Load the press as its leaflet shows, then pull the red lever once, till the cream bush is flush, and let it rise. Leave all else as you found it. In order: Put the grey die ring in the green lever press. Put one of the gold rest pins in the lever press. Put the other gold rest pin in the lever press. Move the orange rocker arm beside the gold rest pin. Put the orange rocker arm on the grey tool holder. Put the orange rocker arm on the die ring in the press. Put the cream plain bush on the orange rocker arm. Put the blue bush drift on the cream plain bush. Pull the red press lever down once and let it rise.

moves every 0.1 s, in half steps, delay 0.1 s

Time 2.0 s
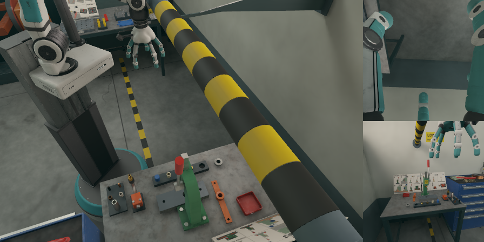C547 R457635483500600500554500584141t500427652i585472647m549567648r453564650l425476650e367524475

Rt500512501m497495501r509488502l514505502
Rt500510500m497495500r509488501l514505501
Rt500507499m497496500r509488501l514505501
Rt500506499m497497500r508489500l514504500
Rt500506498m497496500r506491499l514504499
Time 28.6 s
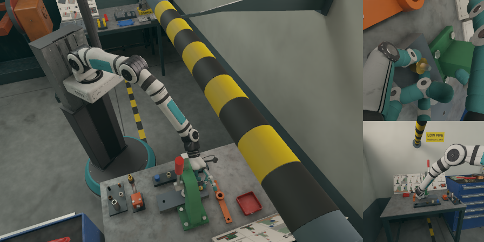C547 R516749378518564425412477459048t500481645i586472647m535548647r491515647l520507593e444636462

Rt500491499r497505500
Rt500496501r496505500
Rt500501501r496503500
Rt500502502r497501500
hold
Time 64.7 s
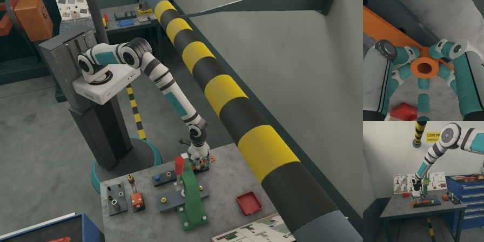C547 R517747411505599489599496513033t500477646i524492646m515521646r486520646l478493646e452615459

R497496500
hold
hold
R498502499500500503500i470513480l528512481
R497510497502502507500
R497512497
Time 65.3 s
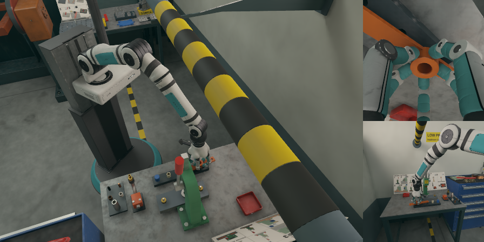C547 R517748411503599490599498513033t500477646i524492646m515521646r486520646l478493646e452616459

R498508499
R497502500
hold
hold
Rt500491498i505498499m503504499r497504499l495498499
Rt500492497r497505499
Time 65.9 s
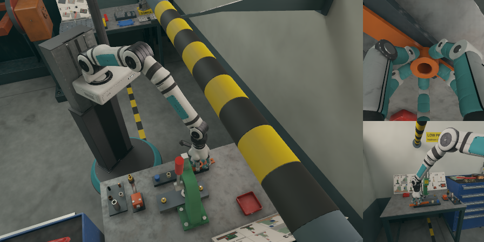C547 R517750410502599490599499513033t500477646i524492646m515521646r486520646l478493646e453619459

Ri505498499m503505499r497505499l494499499
Rt500488500i506499499m503505499r496506500l494499499
R497502500t500485503i508498501m505507501r494508502l492498501
Ri510497502m506508502r493509503l492497502
Rm507509502r492510502
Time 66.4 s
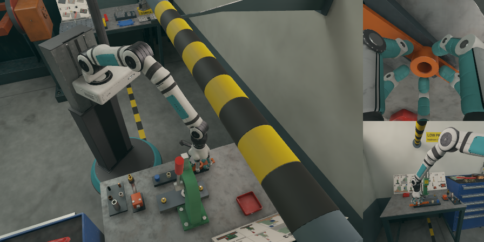C547 R517750410502599490599499513054t500462644i532490645m519527644r481527645l470491645e453619459

Rt500498501i504499501m507509502r493509501l497499501
Rm508510502r494508500
Rm508510502r494508500
Rm508510502r494508500
Rr494508499
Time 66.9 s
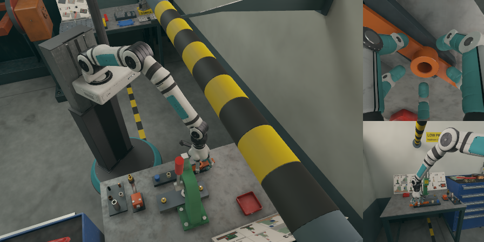C547 R517750410502599490599499513076t500455646i538488647m526536646r472539647l465489647e453619459

R499500502m504505501r495507499
R499492502m501501501
R497480500m498496501
R497464500m496493500
R497458500m496495499
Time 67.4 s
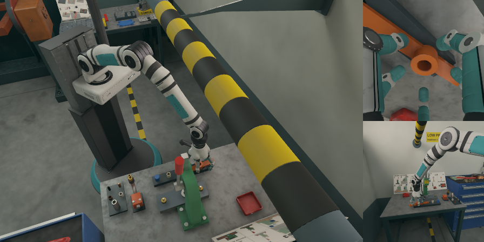C547 R517748410502600490599499513088t500455646i538488647m530541648r464549647l465489647e452617459

R497466500m498498499
R497478500
R498488499
hold
hold
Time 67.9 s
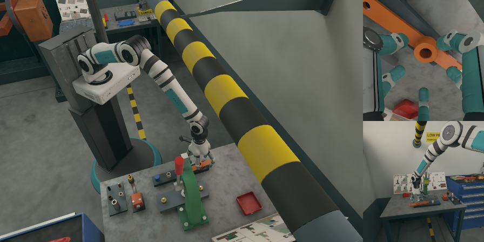C547 R517741410502599490599499513084t500455646i538488647m526536647r464550647l465489647e451612460

R497498500
Rt500488500i493502501m506509500r507490500l506502501
Rt500479500i494501501m508511501r504494502
Rt500482500i494501501m508511501l512504495
Ri494502501m508511500r508489498l512504495
Ri495502501m508511499r508489498l512504495
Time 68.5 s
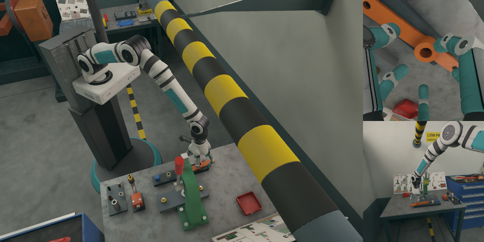C547 R517741410502599490599499513096t500440647i534489648m532544648r468544648l469490647e451612460

Ri494502501m508511499r508489498l511504494
Ri493502500m507509499r508489497l511504494
Ri492503499m505507499r507490496l511503493
Ri491503498m504506500r507490496l510503493
Rm503505500r507490495l510503492
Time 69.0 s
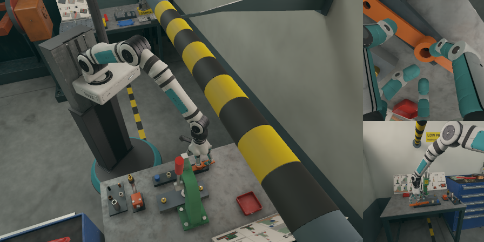C547 R517741410502599490599499513099t500435647i524492649m544560647r480527644l489497637e451612460

Rm502503500r507490495l510503492
Ri498501499r507491494l509503491
Rr507491494l509503491
R500496503501502498500r506491493l508503491
R513482516502512491500r506491493l508503490
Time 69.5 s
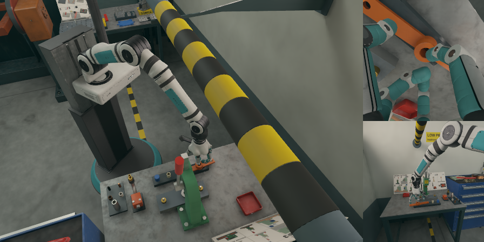C547 R517741410502599490599499513091t500435647i518494647m547564647r490514636l503501625e451612460

R528470531503526481500r506492493l507502490
R541474545505544473500r505493494l507502490
R549484551510558466500r505493495l506502490
R548490548514564465500r504493495l505502490
R544492541514564465500r504493494l505502489
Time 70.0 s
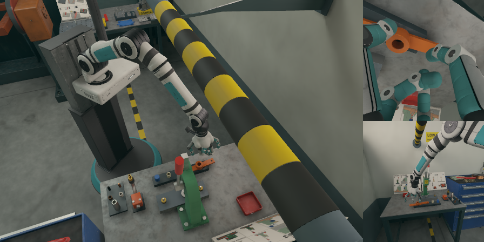C547 R526736420518598491596481481083t500435647i518494647m547564647r498504628l514504610e450606465

R539492535515566466500r504493494l504502489
R531492528517566467500r504493494l503502490
R526494522518566468500r504494494l502501493
R520494517517566470500r504494493
R512496510517566470500r504494493
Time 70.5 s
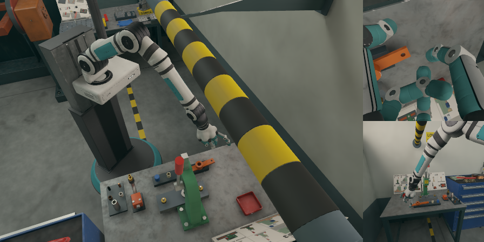C547 R537735429541590487556464426084t500435647i518494647m547564647r504495622l520507594e450603470

R508496506519566471500r504494493
R499498502517568473500r504495493
R493498496516568472500r504495493
R484500494516566472500r504495493l499500502
R478502492515566473500r504495493
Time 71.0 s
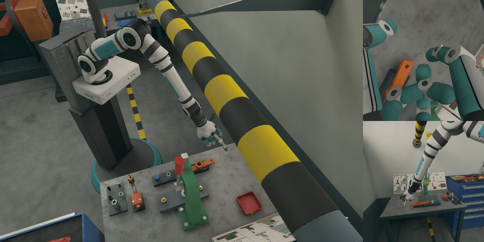C547 R539734430550582473497470405088t500435647i518494647m547564647r507490617l521507591e452601474

R469504490513568472500r503495493
R461506488512568471500
R452506486509568471500
R447508485507568472500
R439510486506570471500
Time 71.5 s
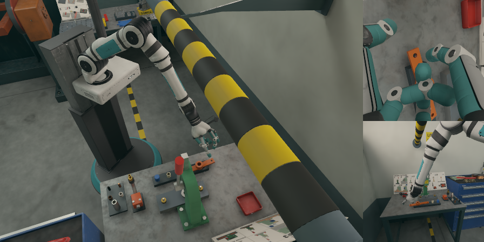C547 R531735426545573449429495430091t500435647i518494647m547564647r509487615l521507589e453602477

R431514486502570470500
R425518487499566470500
R428522487496560473500
R442528488495544481500
R462532492496526489500
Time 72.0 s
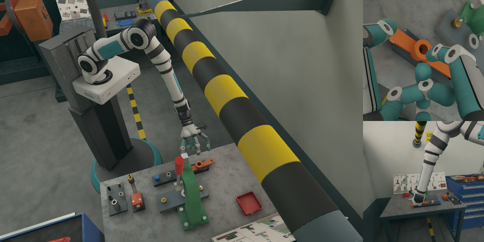C547 R514739421528565430404518479091t500435647i518494647m547564647r509487614l521507589e457606480

R481520495498512496500
hold
R497498500
R497498500500500500500
R498500499
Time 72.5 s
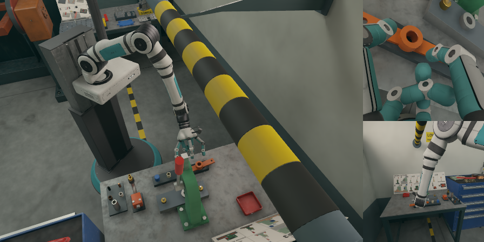C547 R507744420520562424403525496091t500435647i518494647m547564647r509487614l521507589e459610479

R501512490
R504524480
R505532473500502500500
R503534471
R504530477
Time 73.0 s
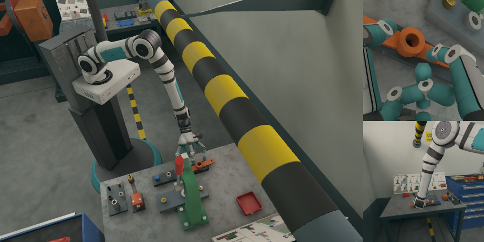C547 R508750415518562424403525497091t500435647i518494647m547564647r509487614l521507589e461615477

R503522481
R501510490
hold
hold
R497498500500502500500
hold
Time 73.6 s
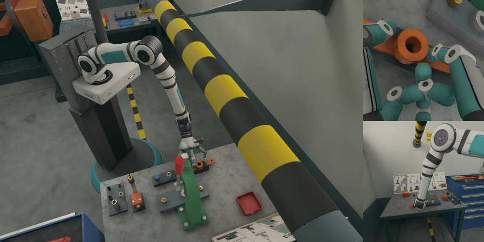C547 R509754412519562424403525497091t500435647i518494647m547564647r509487614l521507589e462621474

hold
Rt500514500
Rt500520500
hold
Rt500518499
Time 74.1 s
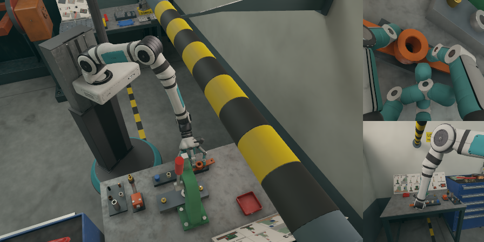C547 R509754412518562424403525498084t500444647i518494647m547564647r509487614l521507589e462621474

Rt500520497i498498500
Rt500521495i497494500
Rt500522493i496491500
R496500499500500500500i496491500
Ri496491500
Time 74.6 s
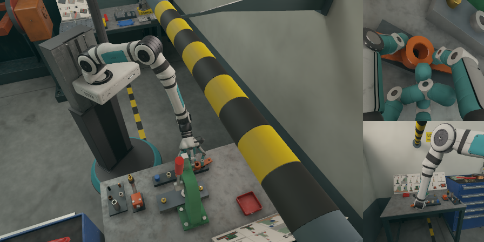C547 R509754412518562424403525498077t500456647i520501647m547564647r509487614l521507589e462621474

Rt500517494i496491499
hold
hold
R497488500
R496472499
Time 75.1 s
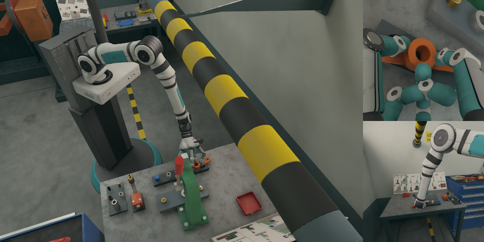C547 R509754412518562424403526498074t500460645i521504646m547564647r509487614l521507589e462621474

R492452491500502500500
R484442479500506500500
R467454455498512499500
R453474432498518499500
R444488420500520500500
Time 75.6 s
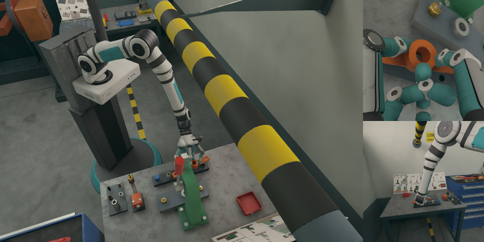C547 R505744407515562423403526502073t500461645i521506645m547564647r509487614l521507589e457612472

R446490418500520500500
R455492423500518500500
R467492431498514499500
R484494448497510500500
R497494466
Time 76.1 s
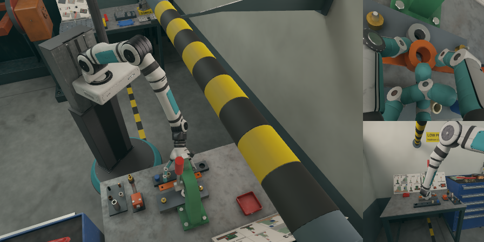C547 R493743385502563422405526519073t500461645i521506645m547564647r509487614l521507589e452613461

R500496484
hold
hold
hold
hold
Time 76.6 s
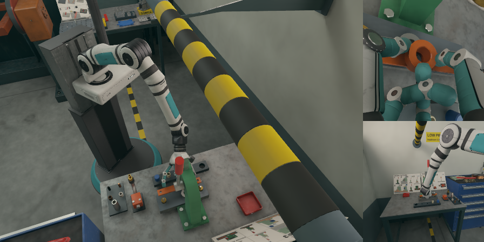C547 R493743381500562422405525521073t500461645i521506646m547564647r509487614l521507589e451615459

hold
R499494502
hold
hold
hold
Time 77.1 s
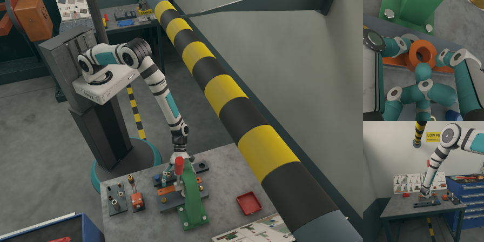C547 R493742381500562422405525520073t500461645i521506646m547564647r509487614l521507589e451615459

R503500487500500497500
R509502474498500496500
R511502471498500496500
R508502475498500496500
R502502486
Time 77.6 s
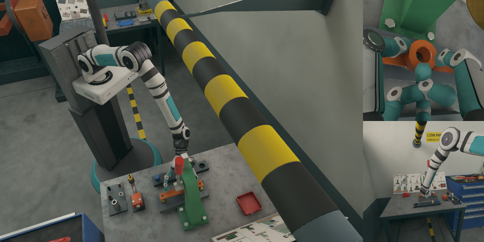C547 R495743376501562421406528520073t500461645i521506646m547564647r509487614l521507589e451617457

R500504497
R499508502498500499500
R499512502
R499512502
R499510502
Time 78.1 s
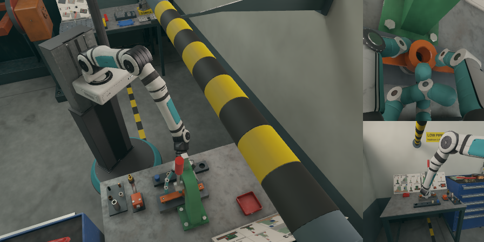C547 R496747374502561421406529520073t500461645i521506646m547564647r509487614l521507589e452621455

R499506502
hold
R496498502
hold
Rt500488501i497491501
Rt500478502i496491501
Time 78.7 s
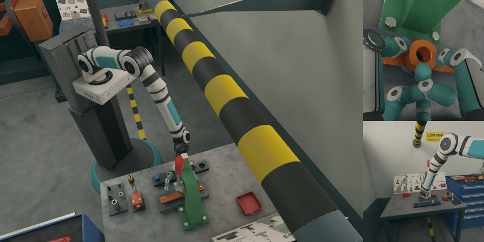C547 R496748374502561421406529520073t500461645i522506646m547564647r509487614l521507589e452622455

Rt500477502i495492501
R503500500t500478500i494492500
R503500500t500493499i494492500
Rt500501499
Rt500506500i495492499
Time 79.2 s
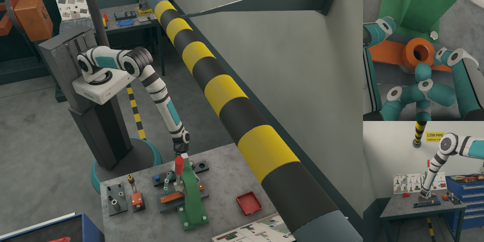C547 R495748374501561421407529521091t500434646i520502647m547564647r509487614l521507589e452623455

Rt500504500i495492498
Ri497491498
hold
hold
hold
R491496511i495492501
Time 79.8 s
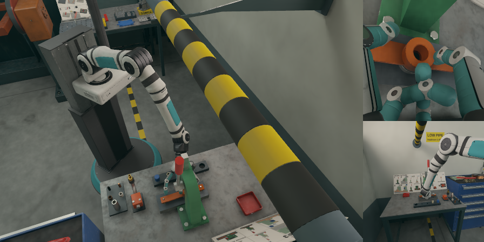C547 R495749374501561421407529521088t500439646i521502645m547564647r509487614l521507589e452623455

R481494523i494492501
R480488546i491493500
R482482568i492493499
R477478580499496504500t500499500i498497500
R472478581497490510500t500498500i503501500
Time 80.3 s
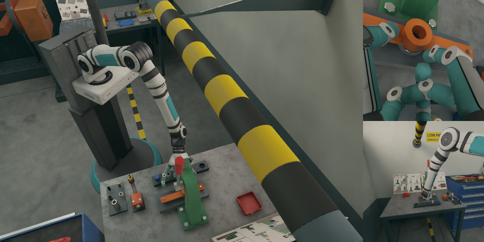C547 R491746383502561421406529520088t500439646i513492646m547564647r509487614l521507589e452617459

R473486561494482516500t500497500i505504500
R475494536491476521500t500497500i504503500
R475500524489476522500
R476500519489476522500
R476500519491474521500
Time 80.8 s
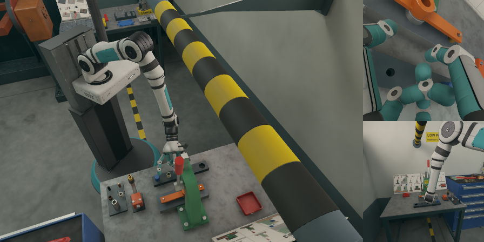C547 R485743398507556417401515502090t500436646i517494646m547564647r509487614l521507589e453611465

R476500522491474521500
R476500522491474521500
R476500519489474522500
R476498519489474522500
R476498519491474521500
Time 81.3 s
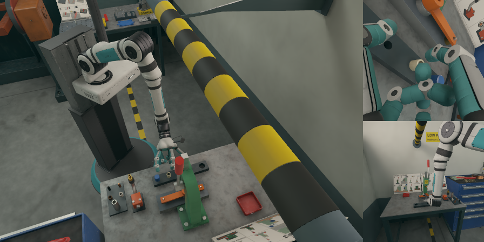C547 R479743403517550415403494476090t500435646i517494646m547564647r509487614l521507589e453611465

R477500518492476519500
R479500516492480519500
R484500513494484513500
R491498508496490507500
R495498503497496503500
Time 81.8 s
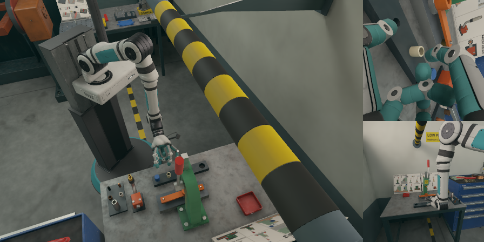C547 R474743408526547416413475458090t500435646i517494646m547564647r509487614l521507589e453612464

hold
hold
hold
Rt500518501i506498500m493490502r498504508
Rt500514503r496506510
Rt500514502r495507510
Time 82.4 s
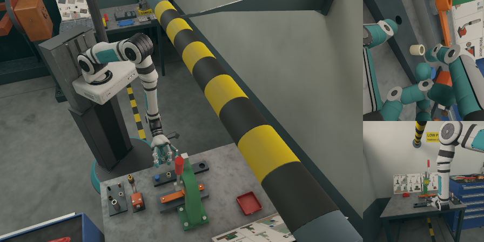C547 R474743409527547416414473457087t500439647i518494646m546563647r509487616l521507589e453612464

Rt500514501i506499500m496494500r495507510
Rt500516499i506499499m497496499r495508509
Rt500516499i506498499m497496499r494508509
Rt500514498i506498500m497496499r494508508
Ri508497501m497496499r494509508
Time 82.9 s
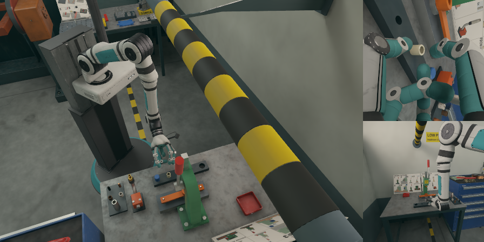C547 R474743409527547416414473457051t500465648i527492645m538552648r501498631l520507593e453612464

Ri509497501r493509507
Ri509497501r493509507
Ri509497501r493510507
Rr493509505
R497500497r494508504
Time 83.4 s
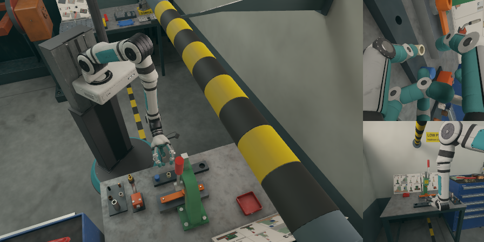C547 R474743409527547416414473457050t500473647i539488647m535548647r492511643l520507593e453612464

R502508486r495507502
R505514473
R507520464
R505522463500498500500
R506518468
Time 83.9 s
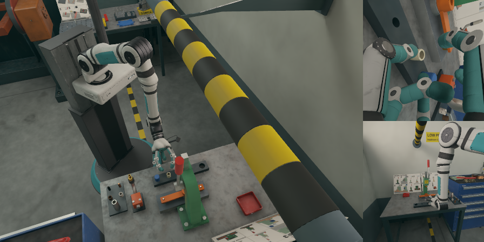C547 R475747404527547416414473457058t500474647i542486647m535548647r485521646l520507593e452616460

R505514475
R503506487500500500500
hold
R497498500
hold
Rt500510500r504495500
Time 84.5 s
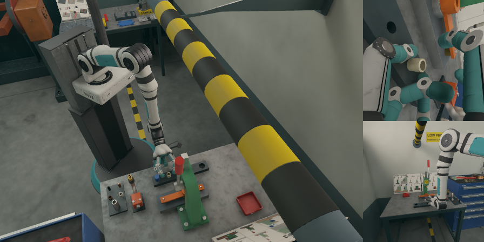C547 R477750398527547416414472457058t500474647i542486647m535548647r485521646l520507593e452619456

hold
hold
Rr504495500
hold
Rr502497500
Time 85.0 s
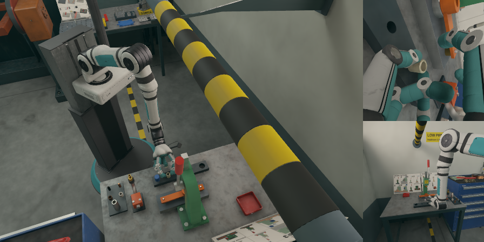C547 R477750398527547416414472457048t500483647i542486647m535548647r488516647l520507593e452619456

Rt500501500r502496499
Rt500502500r503495499
Rt500503500r503493498
Rt500504499r503493497
Rt500505497r502493496
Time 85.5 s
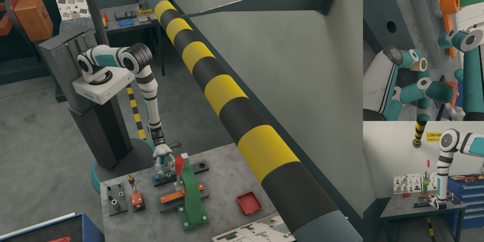C547 R477750398527547416414472457046t500483648i542486647m535548647r491514648l520507593e452619456

Rt500506496r501495497
hold
R498496499
R498482499
R500466497
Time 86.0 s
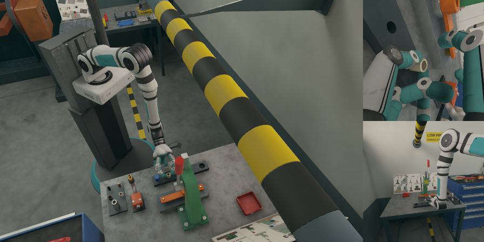C547 R477750398528547416414472457045t500485646i542486647m535548647r490514648l520507593e452619456

R514454486500496500500
R531452472500492500500
R550460458500488500500
R561472449500486500500
R557480441501488498500
